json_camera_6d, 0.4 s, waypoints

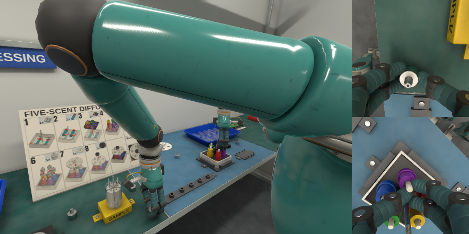R 214 134 807, -1 98 20, -13 19 -97, 0, tips 0 -7 145, 12 9 147, -12 5 145. L -73 275 524, -1 97 24, -59 -20 78, 13, tips 0 16 145, 12 -14 146, -12 -14 146. Base. Camera 436, 5 -96 -28
{"right": {"position": [0.214, 0.134, 0.807], "rotation": [0.992, 0.030, -0.125, -0.128, 0.193, -0.973], "gripper": 0.000, "thumb": [0.000, -0.007, 0.145], "index": [0.012, 0.009, 0.147], "middle": [-0.012, 0.005, 0.145]}, "left": {"position": [-0.073, 0.275, 0.524], "rotation": [-0.804, 0.139, -0.578, -0.594, -0.198, 0.780], "gripper": 0.013, "thumb": [0.000, 0.016, 0.145], "index": [0.012, -0.014, 0.146], "middle": [-0.012, -0.014, 0.146]}, "base": [0.000, 0.000, 0.000]}

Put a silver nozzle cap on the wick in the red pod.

{"right": {"position": [0.214, 0.133, 0.807], "rotation": [0.992, 0.031, -0.125, -0.128, 0.193, -0.973], "gripper": 0.000, "thumb": [0.000, -0.009, 0.145], "index": [0.012, 0.009, 0.146], "middle": [-0.012, 0.009, 0.146]}, "left": {"position": [-0.063, 0.250, 0.527], "rotation": [-0.799, 0.141, -0.585, -0.601, -0.197, 0.775], "gripper": 0.001, "thumb": [0.000, 0.004, 0.140], "index": [0.012, -0.004, 0.143], "middle": [-0.012, -0.005, 0.143]}, "base": [0.000, 0.000, 0.000]}
